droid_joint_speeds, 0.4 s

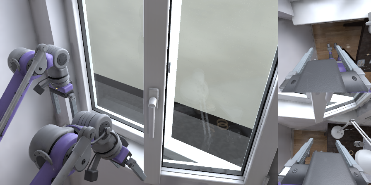R joints -5 -14 58 -11 57 11, 396 -177 1169, 40 -11 -91, -5 -99 10, 80. L joints 0 29 38 0 80 0, 483 177 1163, 0 0 -100, 0 -100 0, 80. Torso joints 230. Camera -14 -495 1777, 69 47 -55, 56 -83 -1

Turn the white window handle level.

[-0.09, -0.37, 0.16, -0.43, -0.64, 0.40, 0.06, 0.00, 0.00, 0.00, 0.00, 0.00, 0.00, 0.00, 0.000]
